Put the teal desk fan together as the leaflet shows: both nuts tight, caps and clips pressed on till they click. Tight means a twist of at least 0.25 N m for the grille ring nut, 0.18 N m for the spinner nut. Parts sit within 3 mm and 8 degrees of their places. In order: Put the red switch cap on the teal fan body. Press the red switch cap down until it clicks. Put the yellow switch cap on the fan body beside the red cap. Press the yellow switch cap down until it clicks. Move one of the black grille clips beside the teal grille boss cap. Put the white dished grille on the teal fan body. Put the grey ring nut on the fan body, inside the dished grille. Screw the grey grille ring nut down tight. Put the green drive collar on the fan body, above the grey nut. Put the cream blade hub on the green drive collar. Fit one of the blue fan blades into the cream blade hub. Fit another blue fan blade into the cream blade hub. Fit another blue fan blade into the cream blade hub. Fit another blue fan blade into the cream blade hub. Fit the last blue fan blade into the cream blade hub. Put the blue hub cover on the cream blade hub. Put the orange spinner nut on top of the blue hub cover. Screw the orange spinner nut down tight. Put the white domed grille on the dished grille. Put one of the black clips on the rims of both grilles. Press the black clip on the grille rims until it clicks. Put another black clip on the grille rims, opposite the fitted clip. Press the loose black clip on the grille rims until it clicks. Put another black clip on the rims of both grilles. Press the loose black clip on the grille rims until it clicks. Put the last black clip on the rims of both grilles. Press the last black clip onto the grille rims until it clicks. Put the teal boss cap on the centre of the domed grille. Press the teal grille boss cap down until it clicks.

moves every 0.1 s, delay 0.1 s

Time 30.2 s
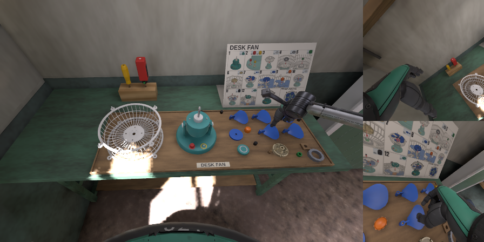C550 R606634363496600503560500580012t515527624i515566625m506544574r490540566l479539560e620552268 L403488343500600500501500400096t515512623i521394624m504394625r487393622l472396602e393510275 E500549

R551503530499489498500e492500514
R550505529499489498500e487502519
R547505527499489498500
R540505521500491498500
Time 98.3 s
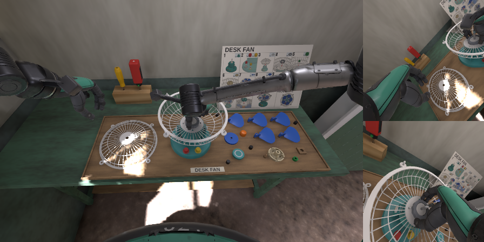C549 R511615347500600500510500600054t516513624i524582625m506582625r491540557l478541552e585534302 L437587331500600500479500402023t515472624i524434625m507435626r490460566l479461560e374538243 E500549

R500501499499441500500t500498500m500501500
R500501498499443500500t499502500i500499500m500499500r499500506l501499505e522481487
R501500498500453501500t499505500i500495500m500495500r499500509l501498507e508476492
R501499499500465501500t499505500
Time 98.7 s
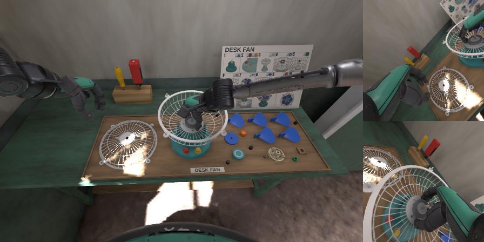C550 R511615346501600499438501579054t515513624i524582625m506582625r490540562l479539557e594526296 L437587331500600500479500402023t515472624i524434625m507435626r490460566l479461560e374537243 E500549

R500499499500473501500t500505500i499500500m500499500l500500503
R500499499500476501500t500504500m500501500
R500499499500477501500t500501500i500499500m500499500e504506499
R500499500500483501500t500504499i500495499m500495499r500500499l500500499
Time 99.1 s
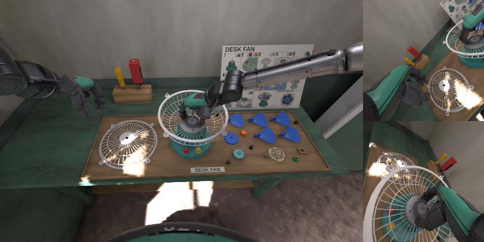C550 R511614346500600500415500553051t515516625i523582626m506582625r490540566l479539560e593522297 L437587331500600500479500402023t515472624i524434625m507435626r490460566l479461560e375537243 E500549

R501500500500491501500t500508499m500494499r500500497l501500497
R500500500i500496500
Rt499508499i500496500r500500497
Rr500500497l501500497
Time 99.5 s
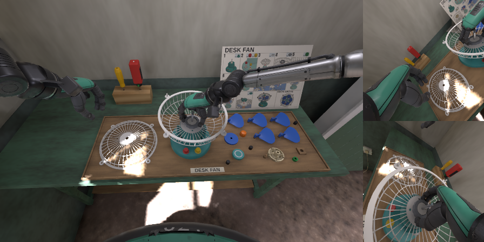C549 R511615346500600500411500546048t516517624i524580625m506580625r490540563l479539557e594525296 L437587331500600500479500402023t515472624i524434625m507435626r490460566l479461560e374538243 E500549

R501500500500506499500e499496500
R501500500500516499500r500500497e496492501
R500500499500523500500r500501497l500500498e501497499
R500500500500525500500
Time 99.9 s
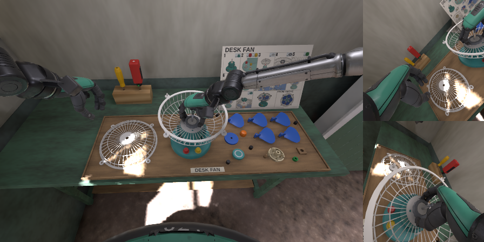C549 R511615346500600500421501561048t515517624i524580625m506581625r490540559l479539554e594523296 L437587331500600500479500402023t515472624i524434625m507435626r490460566l479461560e375537243 E500549

R500500500500527500500
R501500500501536500500t502507499m500494499r500501498l500501498
R500499501501546500500e491517507
R500499501501554501500
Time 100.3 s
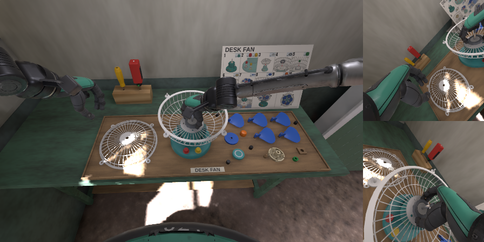C550 R511615346500600499459501591048t517517624i524580625m506581625r490542557l479540552e594530297 L437587331500600500479500402023t515472624i524434625m507435626r490460566l479461560e374537243 E500549

R500499501501558500500t499507499r499501499l500501499e466513518
R500499501501559500500
R501499501501559499500e455514517
R501498501500560500500
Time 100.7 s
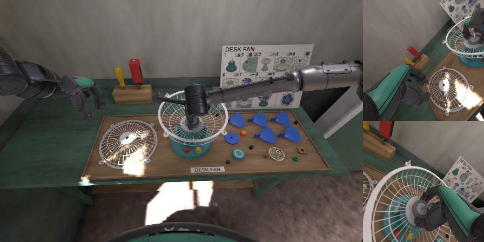C550 R511615346499600500539500592048t516516624i524579625m506580625r490542556l478541551e579536304 L437587331500600500479500402023t515472624i524434625m507435626r490460566l479461560e375537243 E500549

R501498500500558500500t499508499m500497499r500501500l500501500e455516510
R501499499500526499500t500504500i500499500m500499500
R501499499500481499500t501500500i500501500m500501500r500499500l500499500
R502499499500451499500t501499500i500501500m500501500r500499500l500499500e537483492
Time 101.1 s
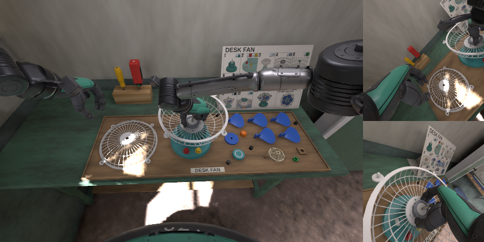C550 R511615346500600500568500573049t517515624i524579625m506580625r490543556l478542551e572539305 L437587331500600500479500402023t515472624i524434625m507435626r490460566l479461560e375537243 E500549

R502499499500441499500t500498500i500502500m500502500
R502500499499440500500t499498500i500503500m500503500e545482484
R501500499499440500500t499498500i500503500m500503500
R500500499499441500500m500501500
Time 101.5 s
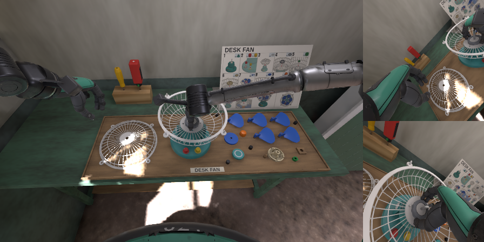C549 R511615346501600500493500600055t517512625i524582625m506583625r490542556l478541551e588532300 L437587331500600500479500402023t515472624i524434625m507435626r490460566l479461560e374537243 E500549

R500500498499443500500t499498500r500500502l501500501e526485485
R500500498500451501500t498505500i500495500m500495500r500498510l501498509e511477491 Le499498500
R500499499500463502500
R500498500500471501500i499500500m500499500
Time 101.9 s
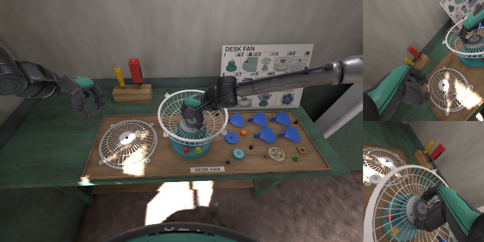C550 R511615346501600500432501574051t515515625i524581625m506581625r490540564l478539558e594525296 L437587331500600500479500402023t515472624i524434625m507435626r490460566l479461560e374537243 E500549

R501501499499475501500t500504500m500501500
R501500500500476501500t500502500i499498500m500498500l501500500e500501500
R500499500500487501500t500506499i500495500m500494499r500501498l501501498e507511498
R500499500500505500500t499507499i500494500r500500497e506507498
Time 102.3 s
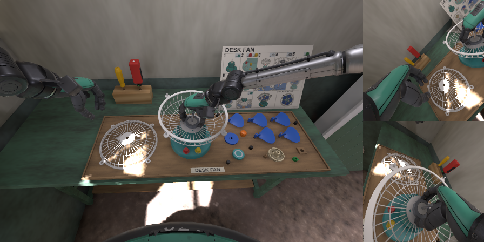C550 R511615346500600500414500550050t516516625i523580625m506581625r490540566l479539559e594524297 L437587331500600500479500402023t515472624i524434625m507435626r490460566l479461560e374537243 E500549

R500499500500520500500t499508499m500494499l501500497
R500499500501525500500i500495500r500500497l501500497
R500499500501527500500r500500497
R500499500500536500500r500500497l500500498
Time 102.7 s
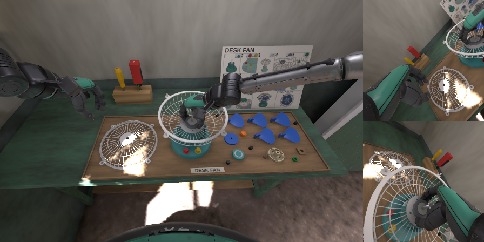C549 R511615346501600500433501574048t515517624i524580626m506580625r490540562l479540556e595526296 L437587331500600500479500402023t515472624i524434625m507435626r490460566l479461560e375537243 E500549

R500499501501546501500r500500497l500500498e491517507
R500498501501554501500
R500498501501558500500t500508499i499496499r500501497l500501498e468513517
R501498501501560500500
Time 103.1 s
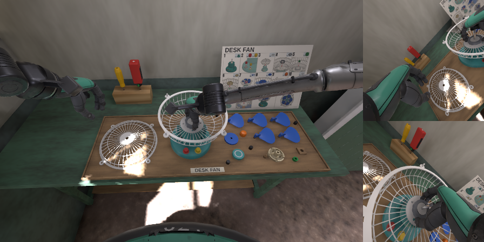C549 R511615346499600499498501600048t515516625i525579626m506580625r490540559l479540553e588533300 L437587331500600500479500402023t515472624i524434625m507435626r490460566l479461560e374537243 E500549

R501498501501560499500e455513517
R501498500500559499500m500496499r500501499l500501498
R501498500500558499500t500508499m500497499e456516510
R501498499500526499500t500504500i500499500m500499500l500500499
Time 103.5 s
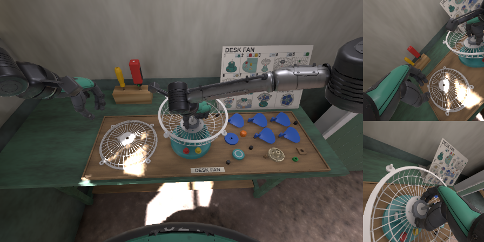C550 R511615346499600500573500569049t515515625i524578625m507579625r490541557l478541551e570540306 L437587331500600500479500402023t515472624i524434625m507435626r490460566l479461560e375537243 E500549

R501498499500481499500t501500500i500501500m500501500r500499501l500499501
R502498499500451500500t500499500i500501500m500501500e537482492
R502499499500442500500t500499500i500502500m500502500
R501500499499440500500t499498500i500503500m500503500e545483484
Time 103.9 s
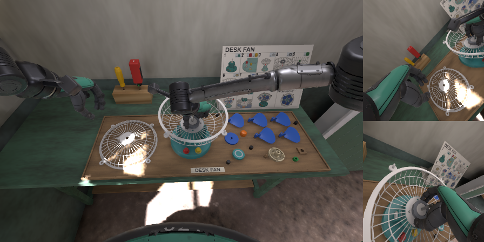C549 R511614346500600500534500594052t516513625i524580625m506580625r490540558l478540552e580535304 L437587331500600500479500402023t515472624i524434625m507435626r490460566l479461560e374537243 E500549

R500501499499439500500t499497500i500504500m500504500
R500501499499441500500t499497500i500502500m500502500e538486481
R501501498499443500500i500501500r500500502l501500502
R501500498500451501500t500505500i500495500m500495500r500500508l501499507e511477491 Le501501500
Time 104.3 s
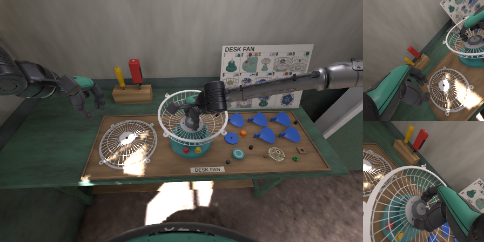C550 R511614346501600499455502589058t515510625i524583625m506583625r490540558l478540553e594529297 L437586331500600500479500402023t515472624i524434625m507435626r490460566l479461560e374537243 E500549

R500498499500463501500t500505500l501499507
R500499499500472501500i500499500m500499500
R500501499499476501500t500504500m500501500
R500500500500477501500t500504500e501503500
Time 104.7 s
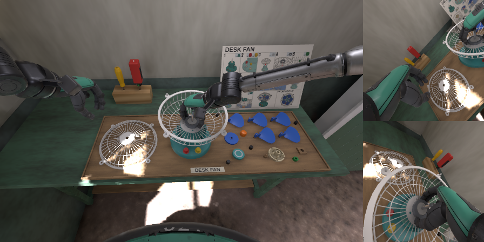C550 R511615346501600500420501561051t515515625i524581625m506582626r490540566l479539559e592521297 L437587331500600500479500402023t515472624i524434625m507435626r490460566l479461560e375537243 E500549

R500499500500481501500
R501499500500489501500t499503499i499498500m500498499
Rt499508499i499496500m500495499r500500497l500500498
Ri499495500
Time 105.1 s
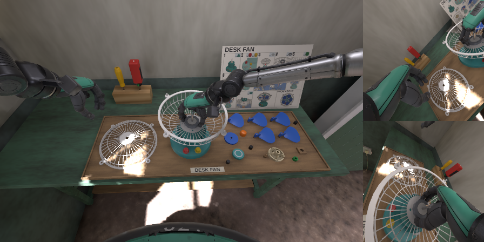C550 R511615346500600500411500546050t517516625i524581625m506582625r490540565l479539559e594525296 L437587331500600500479500402023t515472624i524434625m507435626r490460566l479461560e374538243 E500549

Rt499508499r500500497l501500497
R500500500500505500500t499509499i500495500m500495500r500500497l501501497
R501500500500514499500i500496500r500500497e498492500
R501500500500521499500r500500497l500500498e501497499
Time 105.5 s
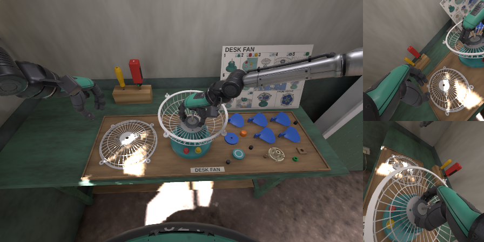C550 R511615346500600500415500553049t515516625i524580626m506581626r490540561l479540555e594523296 L437587331500600500479500402023t515472624i524434625m507435626r490460566l479461560e374538243 E500549

R500500500500525500500m500495499r500500497l500500498
R500500501500526500500
R500499501500534500500t501508499r500501497l500501498
R500499501501544500500
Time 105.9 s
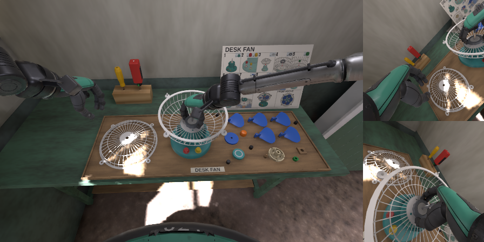C550 R511615346500600499441501581049t516516625i524580626m507581626r491540558l479540553e595527296 L437587331500600500479500402023t515472624i524434625m507435626r490460566l479461560e374537243 E500549

R500499501501553500500e481517512
R500499501501557500500r499501499l500501499
R501498501501559500500e462511518
R501498501501560500500
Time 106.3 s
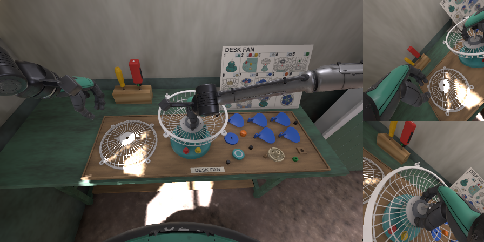C550 R511615346499600500514501599049t516516625i524580626m507580625r490542557l478541552e585534302 L437587331500600500479500402023t515472624i524434625m507435626r490460566l479461560e374538243 E500549

R501498501501560499500r500501499l500501499e453515515
R501499501500559499500
R501499500t500505500i499499500m500499500
R501499500499490499500t500501500i500501500m500501500r500499501l500499501e506494499
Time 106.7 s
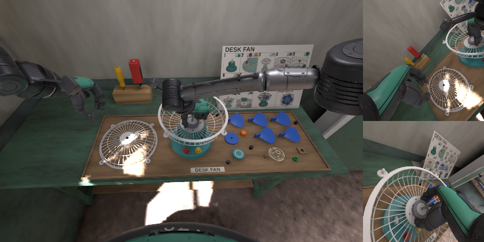C550 R511615346500600501577500564049t516515625i524579626m507580625r490542556l478542551e569541306 L437587331500600500479500402023t515472624i524434625m507435626r490460566l479461560e375537243 E500549

R502499500499456500500t501499500i500501500m500501500
R502499499500442500500t500499500i501502500m500502500e545479488
R502500498500440500500t500498500i500503500m500502500
R501500498499440500500t499498500i500504500m500503500e545484481
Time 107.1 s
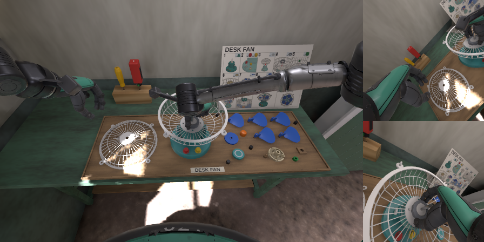C549 R511614346500600500517500598054t517513625i524581626m506582625r490541557l478541552e583534302 L437587331500600500479500402023t515472624i524434625m507435626r490460566l479461560e374538243 E500549

R500501499499441500500t500497500
R500501499499443500500t499498500i500501500m500501500r500499502l500500501e528485484
R500501499499449501500t499504500i499495500m500495500r500499509l501498508e514480491
R500499500500460501500i499496500e501476496
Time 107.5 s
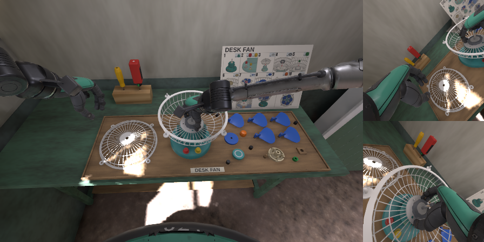C549 R511615346501600499443502582057t516511625i524583626m506583625r490540560l478540554e594528297 L437587331500600500479500402023t515472624i524434625m507435626r490460566l479461560e374538243 E500549

R500499500500470501500i500495500m500495500
R501500499500475501500t499504500i500500499m500501500
R500499499500477501500e500500500
R500499499500484501500t500501499i500498499m500498499
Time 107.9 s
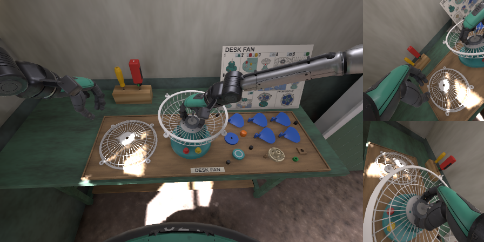C550 R511615346500600500417500555051t515515625i524581625m506582626r490540566l479539560e593522296 L437587331500600500479500402023t515472624i524434625m507435626r490460566l479461560e375538243 E500549

R501499500500501500500t500505499i500495500m500494499r500500498l500500498e504507499
R501499500500517500500t501507499i500494500m500493499r500500497l501500497e502501499
R500499500500525500500
R500499500500528500500t501507499m500493499r500500497l501501497
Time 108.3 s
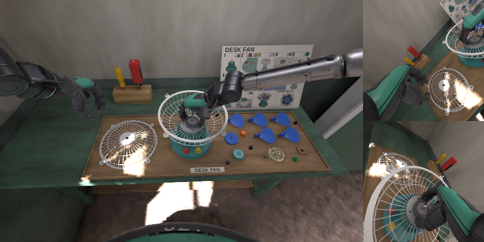C550 R511615346500600499425501566049t515516624i524580625m506580625r490540563l479539557e594524296 L437587331500600500479500402023t515472624i524434625m507435626r490460566l479461560e375538243 E500549

R500499500501536500500i499495500r500500497
R501499500501546500500l500500498e493518506
R501498500501554500500r500500497l500500498
R500498500501558500500e468513517
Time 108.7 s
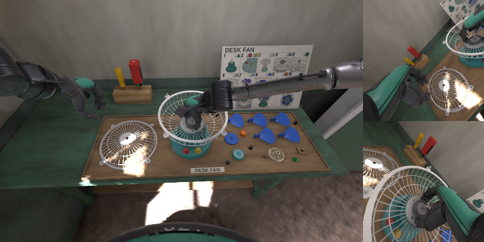C549 R511615346500600499476501597049t516516624i524580625m507580626r490540560l479540555e591532298 L437587331500600500479500402023t515472624i524434625m507435626r490460566l479461560e374538243 E500549

R500498500501559500500r500501497l500501498
R500498500501559499500e454512518
R500498500501559499500
R500498500500559499500m500496499r500501499l500500499e453516511
